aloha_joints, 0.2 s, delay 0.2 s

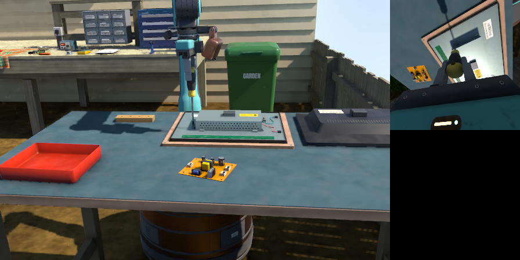R joints -9 -16 105 1 90 -68, 489 69 1053, 1 2 -100, -97 23 0, 31. Base. Camera 1706 240 1296, -93 -12 -33, -12 99 -4
[-0.152, -0.274, 1.831, 0.015, 1.574, -1.183, 0.28, 0.000, 0.000, 0.000]

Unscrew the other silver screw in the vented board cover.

[-0.152, -0.265, 1.827, 0.016, 1.586, -2.217, 0.00, 0.000, 0.000, 0.000]
